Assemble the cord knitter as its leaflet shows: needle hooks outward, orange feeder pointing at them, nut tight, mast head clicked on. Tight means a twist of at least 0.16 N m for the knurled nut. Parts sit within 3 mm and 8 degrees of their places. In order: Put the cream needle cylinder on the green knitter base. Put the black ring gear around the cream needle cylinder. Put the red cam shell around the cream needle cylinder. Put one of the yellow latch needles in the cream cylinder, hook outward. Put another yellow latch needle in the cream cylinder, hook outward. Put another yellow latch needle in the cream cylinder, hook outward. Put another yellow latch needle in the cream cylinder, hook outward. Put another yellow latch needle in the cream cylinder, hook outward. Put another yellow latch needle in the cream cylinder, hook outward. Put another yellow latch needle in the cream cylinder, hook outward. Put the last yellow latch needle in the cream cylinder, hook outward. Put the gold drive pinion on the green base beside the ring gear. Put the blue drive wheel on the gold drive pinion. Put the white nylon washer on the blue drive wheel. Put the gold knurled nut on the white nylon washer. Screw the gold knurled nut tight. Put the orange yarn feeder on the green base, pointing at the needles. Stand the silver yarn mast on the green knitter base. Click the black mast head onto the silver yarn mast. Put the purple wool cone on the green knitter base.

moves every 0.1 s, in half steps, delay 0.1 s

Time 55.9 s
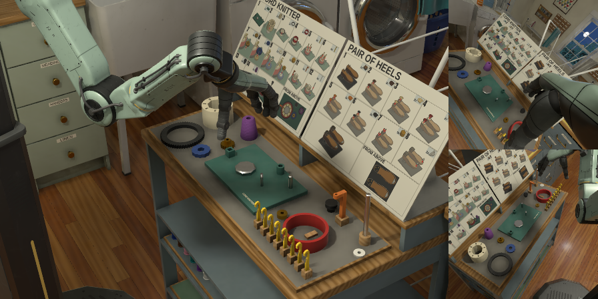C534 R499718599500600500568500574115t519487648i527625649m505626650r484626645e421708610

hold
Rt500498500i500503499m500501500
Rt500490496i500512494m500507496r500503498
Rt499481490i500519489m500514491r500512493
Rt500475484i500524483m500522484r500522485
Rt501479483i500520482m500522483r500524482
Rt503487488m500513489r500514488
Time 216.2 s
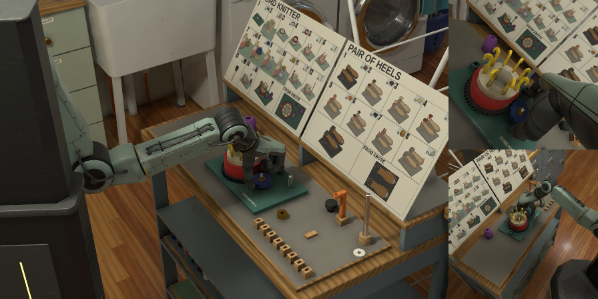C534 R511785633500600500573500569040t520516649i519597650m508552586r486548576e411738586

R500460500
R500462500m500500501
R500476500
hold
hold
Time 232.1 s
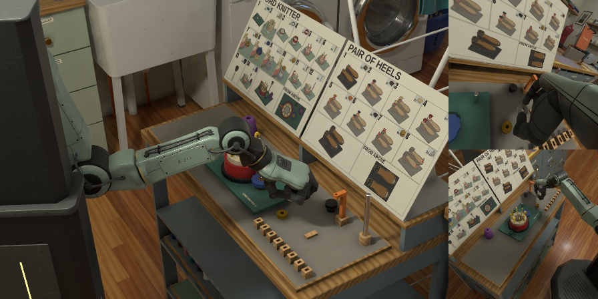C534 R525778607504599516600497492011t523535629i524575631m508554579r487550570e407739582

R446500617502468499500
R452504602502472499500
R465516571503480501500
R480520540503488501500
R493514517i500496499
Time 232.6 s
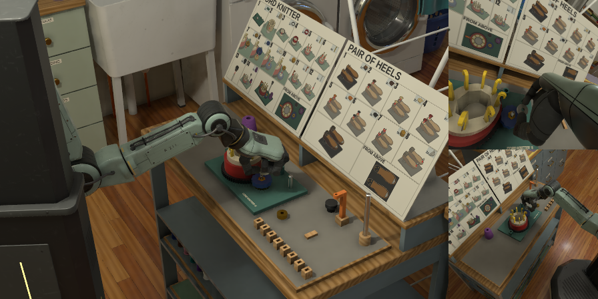C534 R512780632501599517599496516011t523535629i524575631m508554578r487551569e402740584

Rt499502499
Rt499501499m500499501r500499502
Rm500499502
Rm500499503r500499503
R500502500502498499500
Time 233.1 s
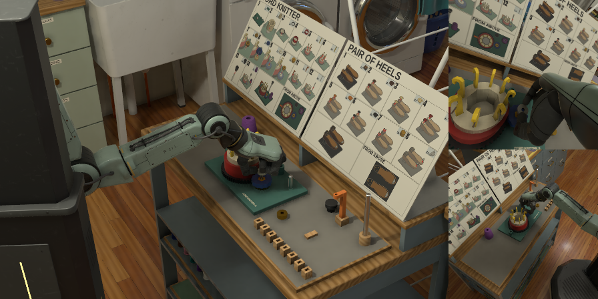C534 R512781633501598517598496517010t522535629i523575631m508553580r487550571e402740584

R499504498
R499506498
R498506501
R498506501
R500506500
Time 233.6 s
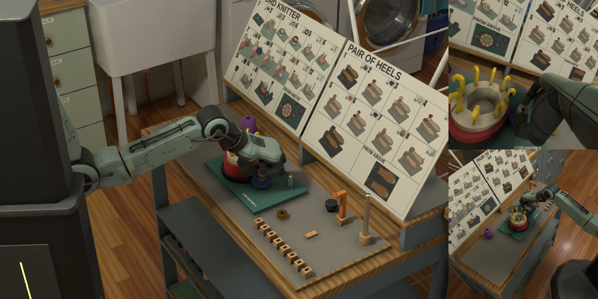C534 R512782633501598518598496518010t522535629i523575631m508552581r487550573e402740584

R500508500
R500508500t501502499m500500501
hold
hold
R500510500
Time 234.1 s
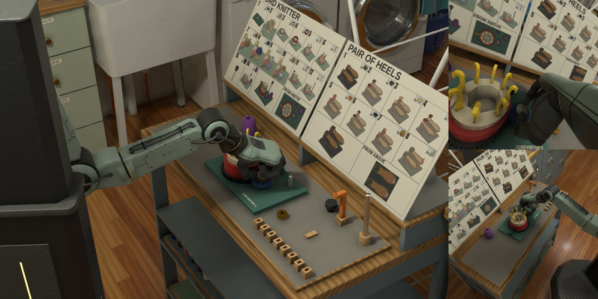C534 R512784633501598518598496518009t522535629i524574631m508552582r487550573e402740584

R500520500
R500516500
hold
hold
Ri501496499
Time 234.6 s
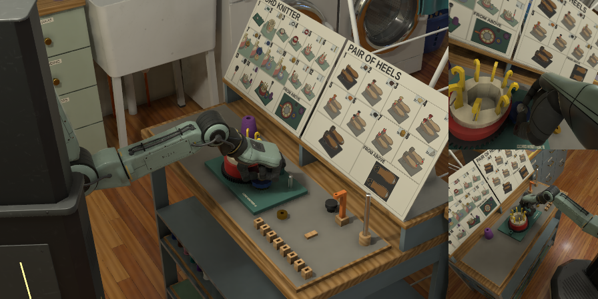C534 R512786633501598518598496518009t523535629i524575631m508552582r487550573e401740584

Rt499502499
hold
Rt500501499i500498499
Rt501500500i499500500
Rt501499500
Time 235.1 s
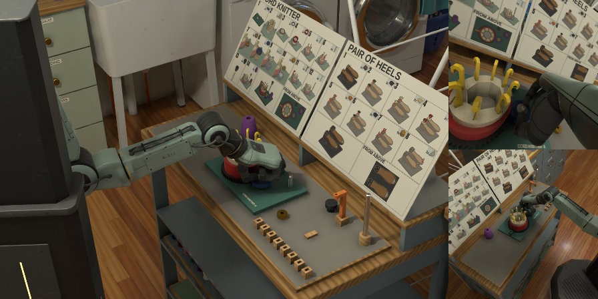C534 R512787633501598518598496518009t522535629i524574631m508552582r487550573e401740584

Rt500499500i500501500
Rt500498500i500502500
hold
Rt500495500i499506500
R500500500t500492500i499508500m500500504r500499503
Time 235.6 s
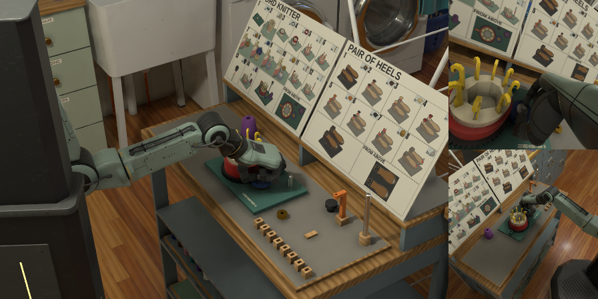C534 R512787633501598518598496518012t523533629i524576631m508552582r487550573e401740584

Rt499492500m500500505r500499505
Rt499494500m500500505r500499505
Rm500500503r500500504
Rm500500502r500500502
R500494500t500501500
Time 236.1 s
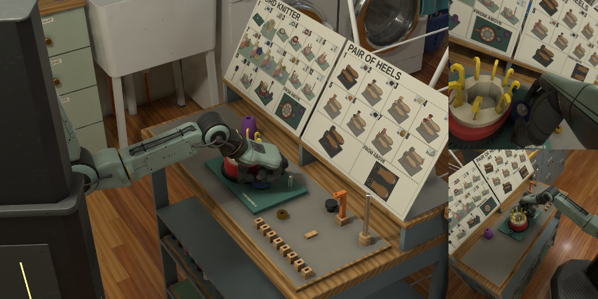C534 R512787633501598518598496518025t522524629i523584631m508552588r487549579e401740584

R501482497m500500501r500500501
R500468496t500503500
R500460496t500504500
R501460497
R502466499
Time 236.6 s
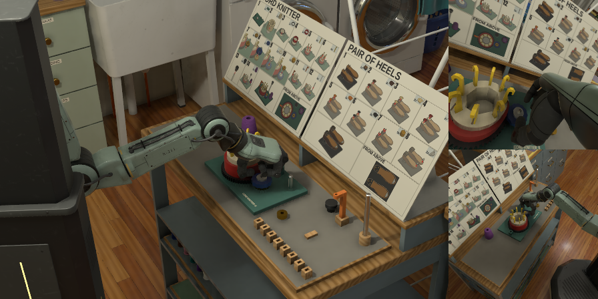C534 R512780632501598518598496518022t522527629i523584631m508552589r487549580e402740584

R500476500
hold
hold
hold
Rt500500501i499501502
Rt501494509i498510511
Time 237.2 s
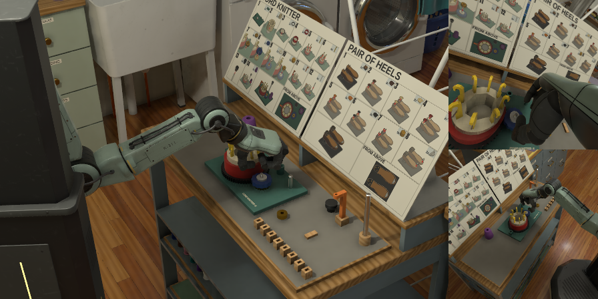C534 R512776632501598518598496518021t522528629i522584631m508552589r487549580e403740584

Rt501479519i497525518
Rt499468518i498532515
Rt500468509i500526506
Rt498480501
Rt497491498i500506498
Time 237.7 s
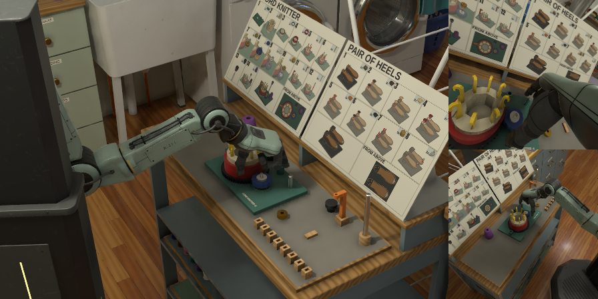C534 R512776632501598518598496518077t522491649i520622649m508552589r487549580e403740584

Rt497496499i500503499
hold
Rt500502501i500499501
R503500496500498500500t500505501i500494501
R504500491500494500500t500508501i500491501
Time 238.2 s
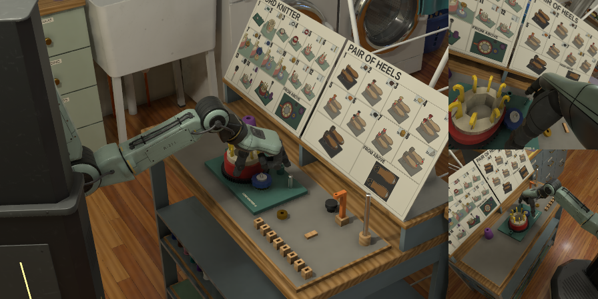C534 R512776632501598518598496518077t520490648i520620650m508552589r487549580e403740584

R505498488498490501500t500510500i500490500
R506500486497486499500t500510500i500490500
R507500483497484499500t500511500i500490500
R508500480496482500500t500511500i500490500
R508500477496478500500t500511500i500490500
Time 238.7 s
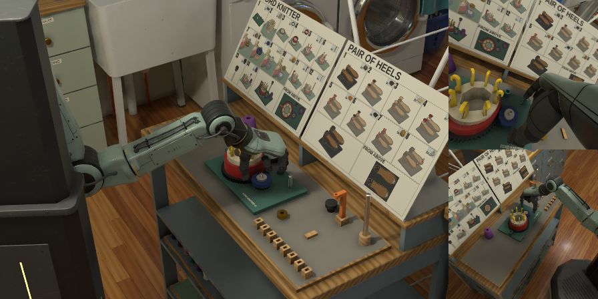C534 R514776627499599515595496532052t520506649i520604650m508552589r487549580e406739584

R511500474495476498500t500511500i500489500
R512500471495476498500t500510500i500489500
R510500472495476498500t500510500i500489500
R511500474495476498500t500509500i500495500
R511502474495476498500t500503500i500499500
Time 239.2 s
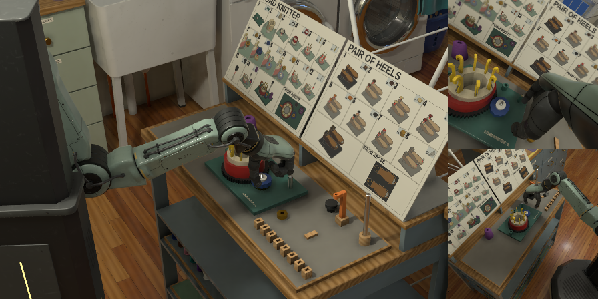C534 R517776620497599510585497553029t520522649i520588650m508552589r487549580e412738582

R510504472496474497500t500506499i500491499m500500499r500500499
R510504472496474497500t500499500i500498500m500500501r500499500
R510506472495476498500t500503500m500500501
R511508474495476498500t500501500
R511510474496476497500t500502500
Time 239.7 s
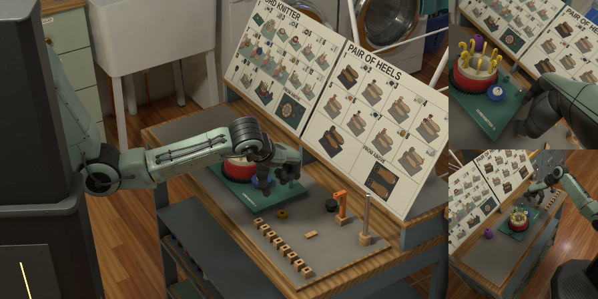C534 R520777612498600505569498572024t520526649i520586650m508552590r487548580e419736580

R511510474496476497500
R508512476496478497500
R507514478498482496500
R507514483498486496500
R504516486497488499500
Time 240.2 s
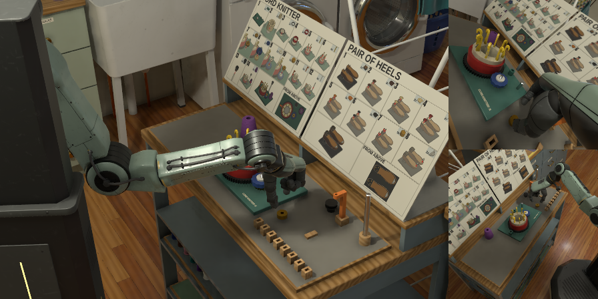C534 R522781606501600502554498584023t520526649i520586650m508552590r487548580e424734578

R502516490497492499500
R502516495499494498500
R501514497
R501508497
R500504500
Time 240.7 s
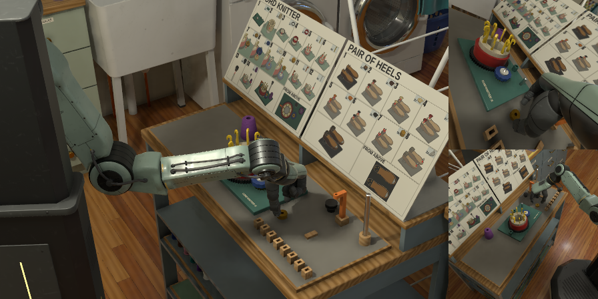C534 R523785604501600502550498587023t520527649i520586650m508552590r487548580e426733577

hold
hold
R500516500
R500530500
R500530500
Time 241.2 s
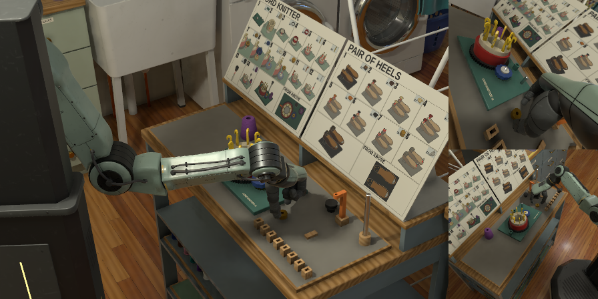C534 R523788604501600502550498587023t520527649i520586650m508552590r487548580e426733577

R500524500
hold
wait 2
R500500500t500501500i500498500
Rt500505500i500495500
Ri500495500
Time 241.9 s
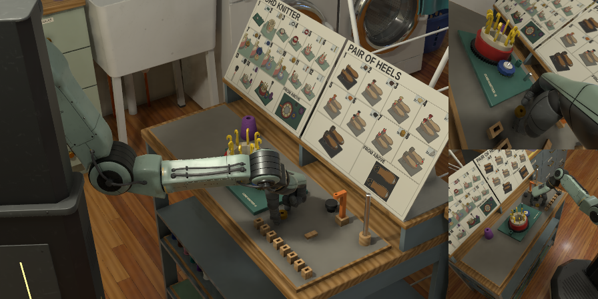C534 R523792604501600502550498587022t520527649i520585650m508552590r487548580e426733577

Ri500495500
Rt500504500i501495500
Rt500504500i501495500
Rt500504500i501495500
Rt500501500i500499500
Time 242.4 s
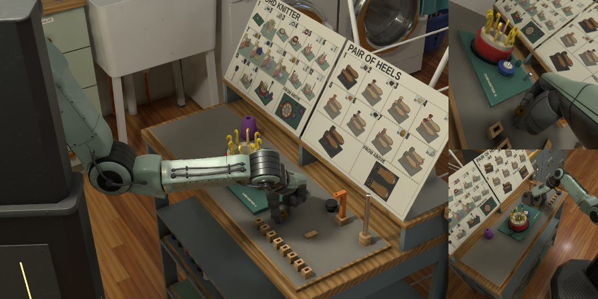C534 R523792604501600502550498587013t520533649i521578650m508552590r487548580e426733577

Rt500505499i500494499m500500499r500501499
Rt501511497i501489496m500500496r500500497
Rt501515496i502484495r500500496
Rm500500496
Rt501515496m500500496r500500496
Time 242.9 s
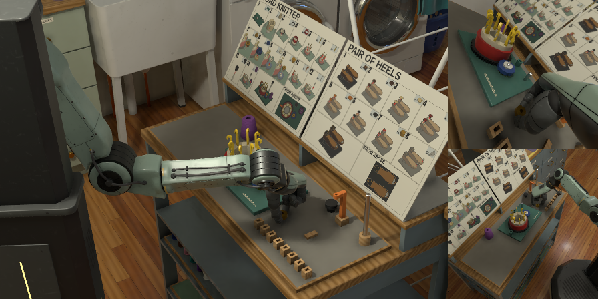C534 R523792604501600502550498587010t519535648i521575650m508552586r487548576e426733577

Rt502515496m500500496
Rm500500496r500500497
R498494501m500500496r500501497
R495468512
R489438526t503515496m500500496r500501497
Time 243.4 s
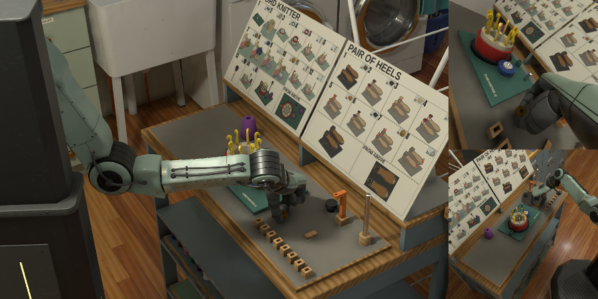C534 R523790604501600502550498587010t519535648i521575650m508553580r487549572e425734577

R479422554
R470424579m500501497r500501498
R462448599
R459476603m500501499r500502498
R468502580
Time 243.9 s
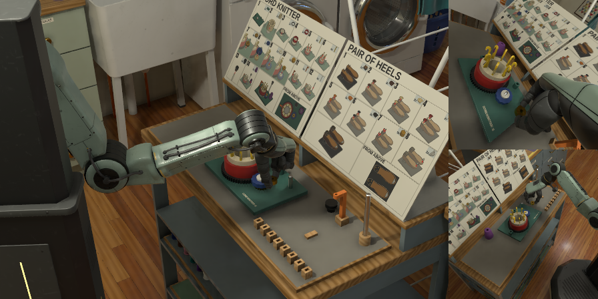C534 R515773624502600501550498587010t519535648i521575650m508553576r487550569e420735584

R480518547
R492516520
hold
R500500500
hold
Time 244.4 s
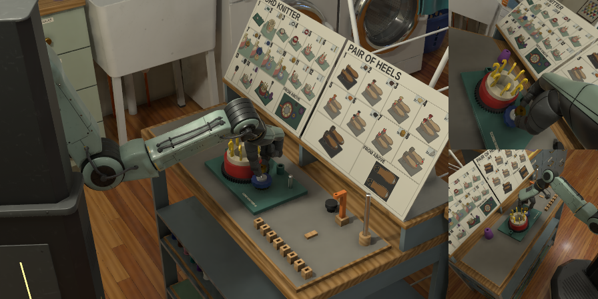C534 R511776633501600501550498587010t519535648i521575650m508554576r487552567e417736585

hold
R500504500503500501500
R503508501504500503500
R503508501
R502504499
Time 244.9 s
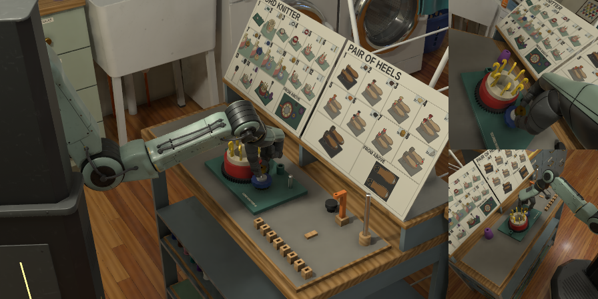C534 R511777633500600503550497587010t519535648i521575650m508554576r487552567e418736585

R500504500
R498506501
R498506501
R500506500
hold
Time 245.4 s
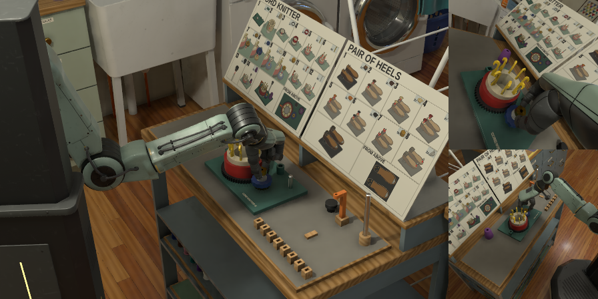C534 R511778634500600503550497587010t519535648i521575650m508554576r487552567e418736585

hold
hold
R500502500t504515496
R500504500500504500500
R500504500500526500500
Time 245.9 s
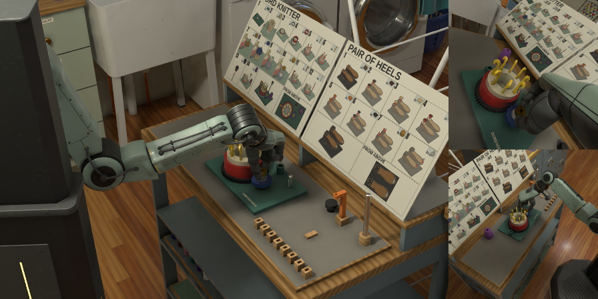C534 R512779633500600503550497586010t519535648i521575650m508554576r487552567e417736585

R499502498500552500500
R497502499500562500500
R498502501500562500500
R498502501499560498500
R498502501499560498500
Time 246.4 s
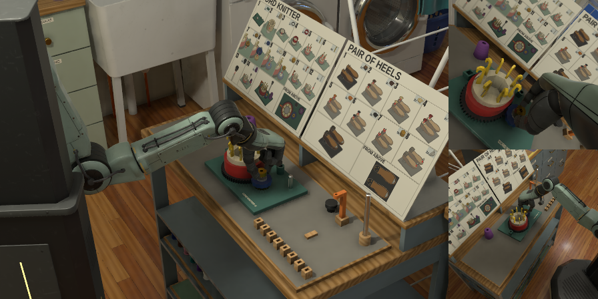C534 R511779633501600503585498553010t519535648i521575650m508554576r487552567e407739586

R498502501499560498500
R500502500500558500500
R500502500500558500500
R500502500499562498500
R501502502497550499500
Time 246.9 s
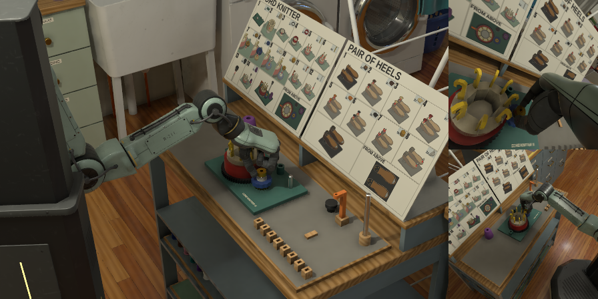C534 R511779633503600502600497500010t519535648i521575650m508554576r487552567e405739589

R501500502498526501500
hold
hold
Rt503512497i501490497
Rt501505499i500496499
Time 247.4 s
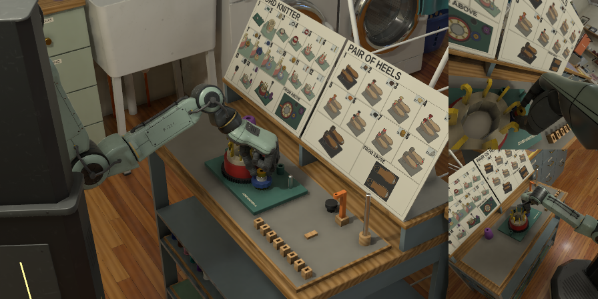C534 R511779633503600501598497482010t519535648i521575650m508554576r487552567e406739590

Rt500499500i500501500
hold
R500502500i500501500
Rt501500500i500501500
Rt501498500i500503500
Rt500495500i499504500
hold
Rt500498500i499503500m500499505r500498504
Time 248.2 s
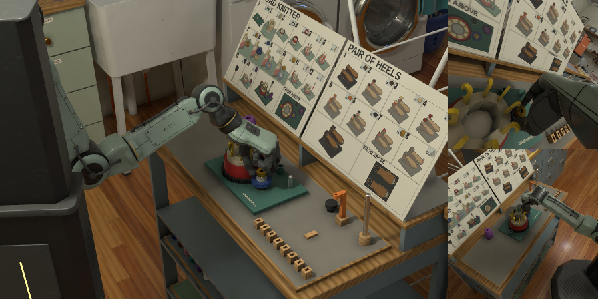C534 R511779633503600501598497482018t519530648i520580650m508554576r487552567e406739590

Rm500498508r500499506
Ri500502500m500498509r500499506
R500500500500498500500m500500506r500499507
R500500500500478500500m499501505r500499506
R500500500499454503500m499500503r500499505
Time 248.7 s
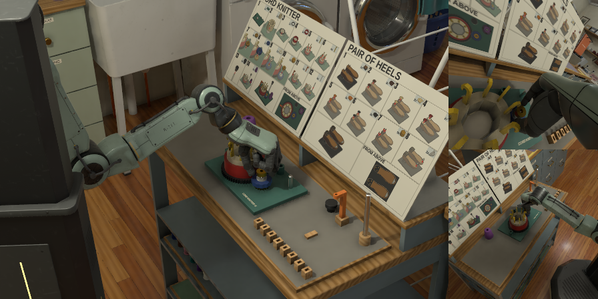C534 R511779633503600501599497485019t519529648i520583650m508552586r487549576e405739590

R500500500499442503500m500500503
R500502500498440501500
R500502500498444501500
R501500502501448502500
R501498502501460502500
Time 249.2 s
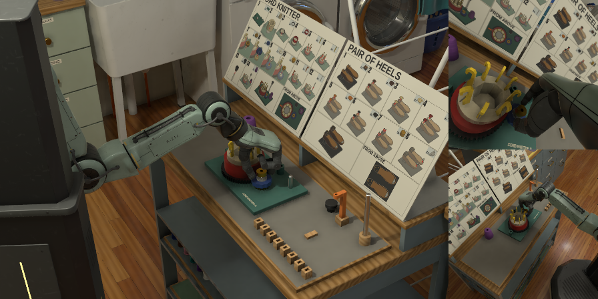C534 R511780633500600500593500537020t519529648i520583650m508552589r487549579e407739586

R500500500500480500500
hold
hold
R521500498
R540498495
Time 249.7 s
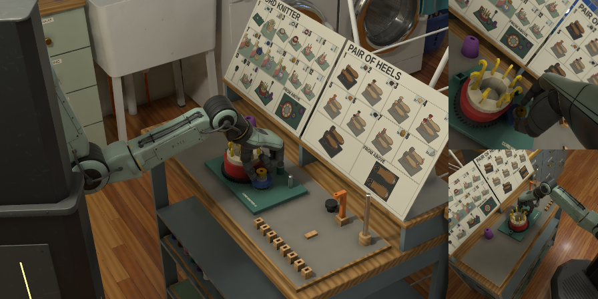C534 R512780633500600500587500550020t519529648i520583650m508552589r487549579e409738587

R526498498
R502498504t501505500
R489498508500500500500t502505500
R488498511t503506500
R490500515
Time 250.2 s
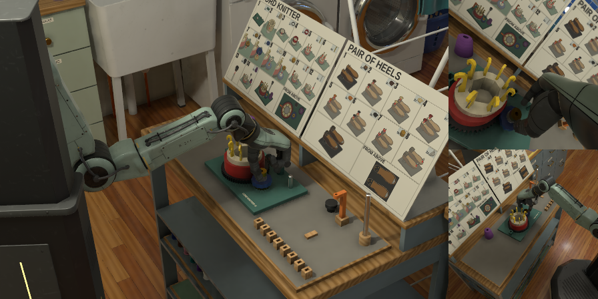C534 R515780633500600500587500550022t516527649i520583650m508552589r487549579e411738587

R492500515t505506499
R496500518
R497500520t506508499
R501498520t506510498
R500498513t505511498
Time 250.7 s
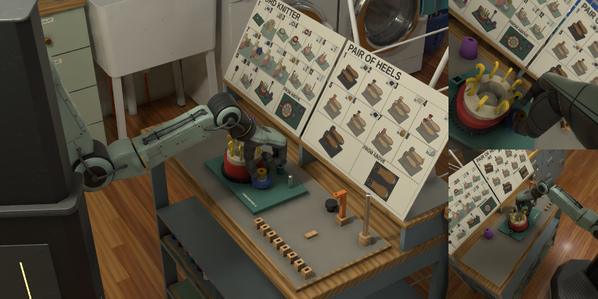C534 R513780637500600499587501550024t520524649i520583650m508552589r487549579e410738588

R474498493t503512498
R450498474t500510498
R464500474t498502500
R493500488t497495501
R510502493t497494501
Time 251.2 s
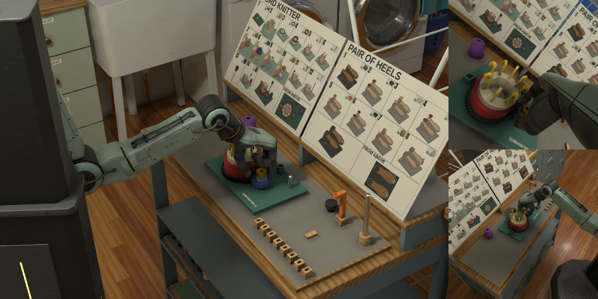C534 R506779634501600500587499550016t522535648i520588651m508552589r487549579e404740585

R514502488t498495501i500494499
R511500483i499495499
R507500483i499495499
R501500486i499494499
R499500485
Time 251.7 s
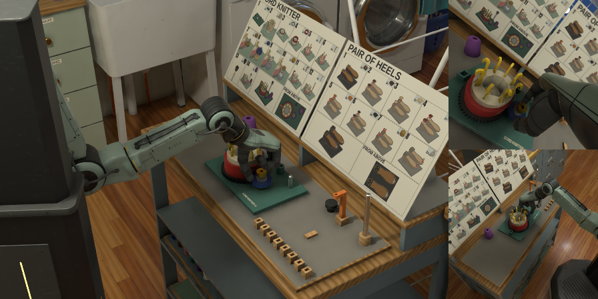C534 R509780631500600500587500550021t520529649i519586650m508552589r487549579e405739585

R496502484i500493499
R501502488i500492499
R527502508i500491499
R551500527
R536500526i500499500
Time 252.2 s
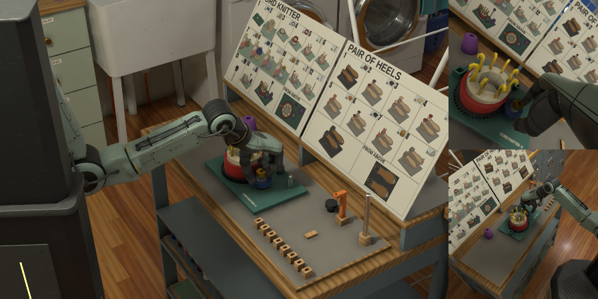C534 R513780631500600500587500550017t520529649i520579650m508552589r487549579e411738587

R505500513i499504501
R489498508
R485498510t504505499i500503500
R487500514t505505500i500502500
R492500515
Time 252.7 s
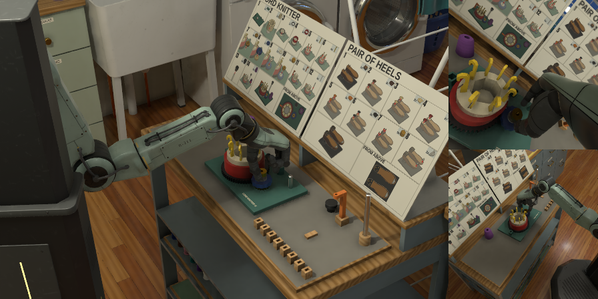C534 R514780634500600500587500550022t516526649i520582650m508552589r487549579e410738587

R495500516t506506499
R498500517t506508499
R502498517t506510499
R500498513t504511499
R474498493t501511498
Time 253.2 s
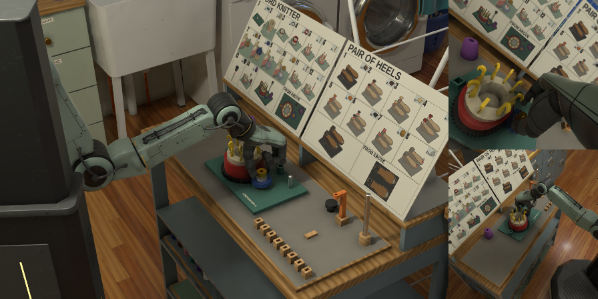C534 R513780638500600499587501550023t523526649i520583650m508552589r487549579e410738588

R449498473t499509498
R464500474t498501500
R493500488t497496501
R511502490t497495501i500495499
R514502488
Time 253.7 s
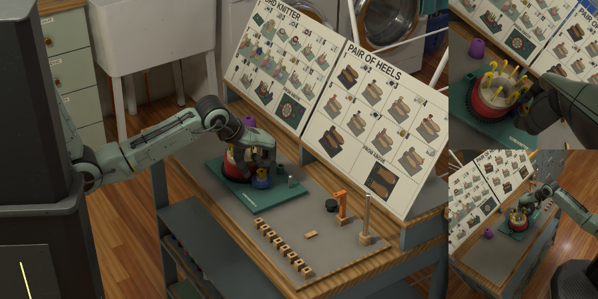C534 R507780634500600500587500550018t521532648i520587651m508552589r487549579e404739585

R510502485t499497500i499494499
R505500484
R502500483i500494499
R501500484i500493499
R498502483i500492498
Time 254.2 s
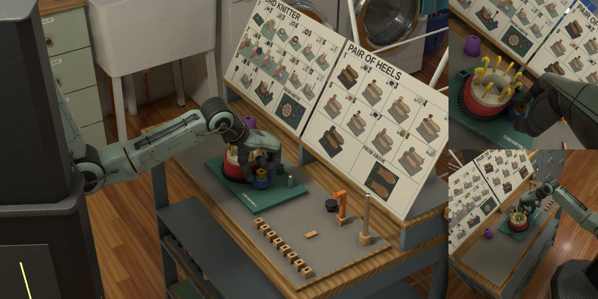C534 R509780631500600500587500550021t520529649i519586650m508552589r487549579e405739585

R501502488
R525500509i501492498
R551500527i500493499
R535500524i500499500
R504502512i499503501
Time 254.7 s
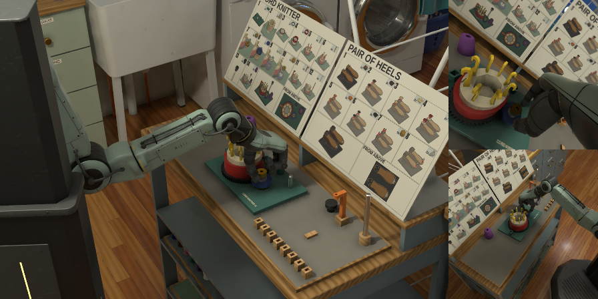C534 R516780632500600500587500550019t519527649i521579649m508552589r487549579e412737587

R489498508t502504500i499504501
R485498510t503505500
R489500513t505505500i500502500
R492500515i500501500
R496500518t506506499
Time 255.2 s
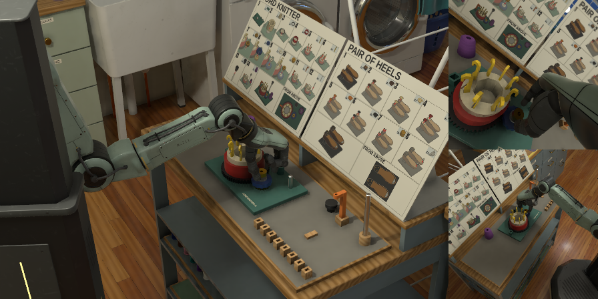C534 R514780634500600499587500550022t516526649i520583650m508552589r487549579e410738587

R499500519t506507499
R502500517t506509499
R501498511t503510499
R475498491t501510498
R449498473t499509498
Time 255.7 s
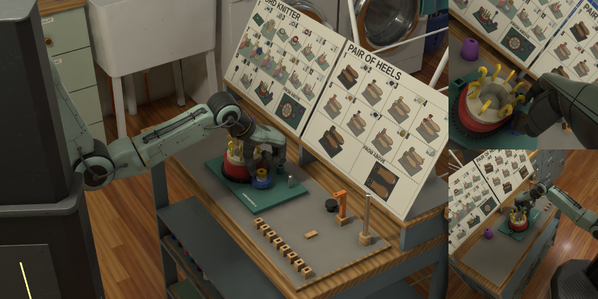C534 R512780638500600500587500550020t523528649i520583650m508552589r487549579e408738587

R462500475t498502499
R493500488t497496501
R511502490
R514502488t498496501i500494499
R510502485i499494499
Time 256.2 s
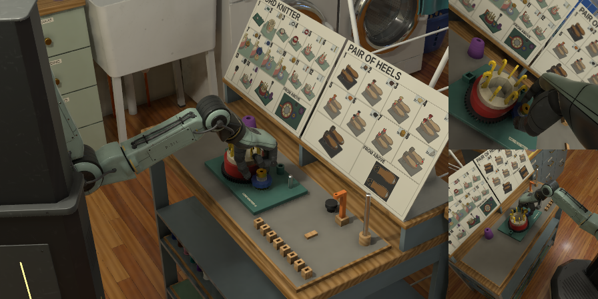C534 R508780634500600500587500550019t520531649i520586650m508552589r487549579e405739585

R505500484i499494499
R502500483
R501500484i500493499
R498502483i501492499
R496502488
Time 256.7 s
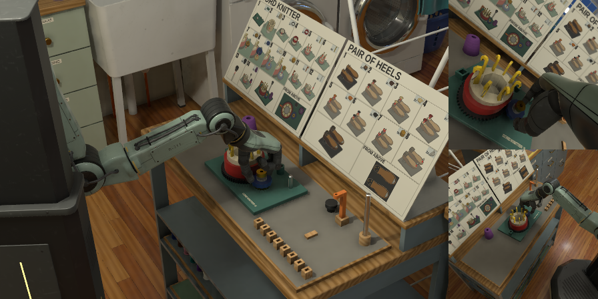C534 R510780630500600500587500550020t520529649i519586650m508552589r487549579e405739585

R503502510i501492499
R511502530i501492499
R510502528i500493499
Ri500495499
Ri499502500
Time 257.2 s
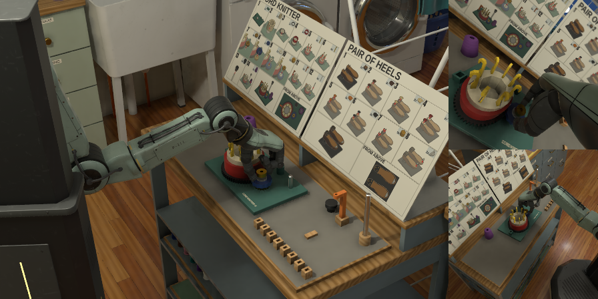C534 R511780633500600500587500550016t519529649i521578649m508552589r487549579e408739586

Ri499505501
hold
hold
R522500499
R539498497i500501500
